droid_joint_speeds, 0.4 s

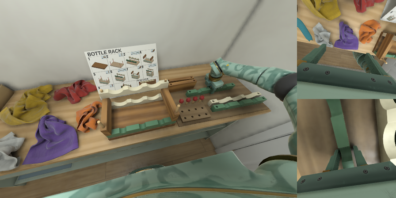R joints 79 56 -94 64 -133 84 79, 519 -537 28, 1 -29 -96, -100 -2 0, 38. L joints 136 67 -109 86 156 -138 72, 450 457 370, 0 0 -100, 0 -100 0, 110. Torso joints 339. Base. Camera 139 -15 547, 59 -12 -80, -20 -98 0

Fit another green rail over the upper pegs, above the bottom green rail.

[0.01, 0.00, 0.00, 0.00, 0.00, 0.01, -0.01, 1.00, 0.00, 0.00, 0.00, 0.00, 0.00, 0.00, 0.00, 0.00, 0.000, 0.000, 0.000, 0.000]
